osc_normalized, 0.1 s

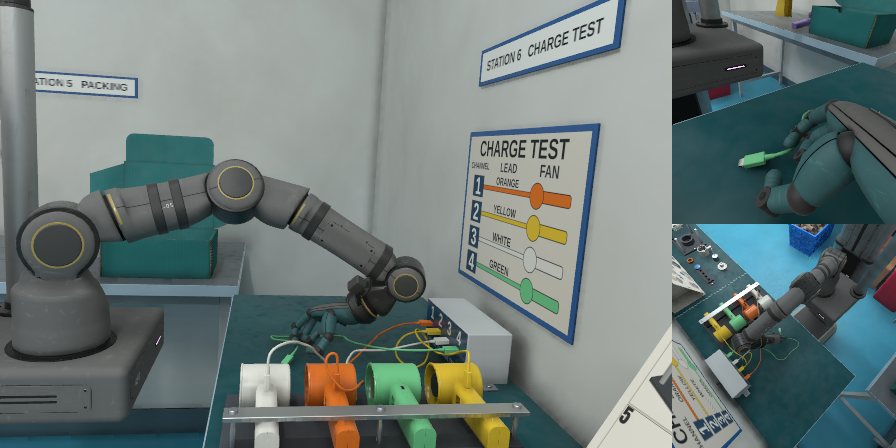R 422 35 19, -56 -32 -76, -50 86 0, 16, tips 14 19 90, 14 60 91, 6 36 62. Base. Camera 345 -799 356, 15 98 -14, 99 -14 5

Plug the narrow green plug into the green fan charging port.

[-0.009, -0.002, 0.005, 0.040, -0.043, 0.067, 0.70, 0.000, 0.000, 0.000, 0.000, 0.000, 0.000, -0.006, -0.001, 0.004, 0.000, 0.000, 0.000]
